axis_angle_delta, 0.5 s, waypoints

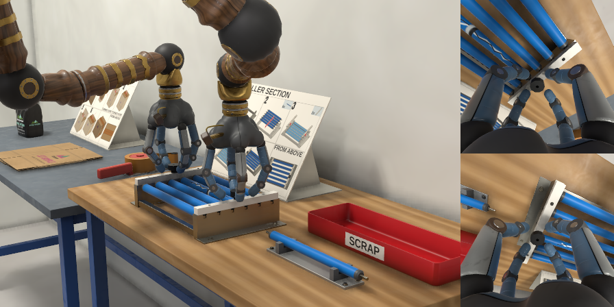R 593 1 99, 0 0 -100, 39 92 0, 52, tips 0 -36 179, 36 0 179, 0 36 178, -36 0 179. L 591 314 99, 1 0 -100, -100 0 -1, 52, tips 0 36 179, 36 0 178, 0 -36 179, -36 0 179. Base. Camera -309 -1430 582, 51 83 -23, 85 -53 -2

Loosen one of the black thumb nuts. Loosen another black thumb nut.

right position: 0.0 0.0 -0.1; rotation: 0.00 0.00 -1.00 54.3; gripper: 5.2; thumb: 0.0 0.0 0.0; index: 0.0 0.0 -0.1; middle: 0.0 0.0 0.0; ring: -0.1 0.0 0.0
left position: 0.0 0.0 0.0; rotation: 0.01 0.00 -1.00 54.3; thumb: 0.0 0.0 0.0; index: 0.1 0.0 0.0; middle: 0.0 0.0 -0.1; ring: 0.0 0.0 0.0
base: 0.0 0.0 0.0
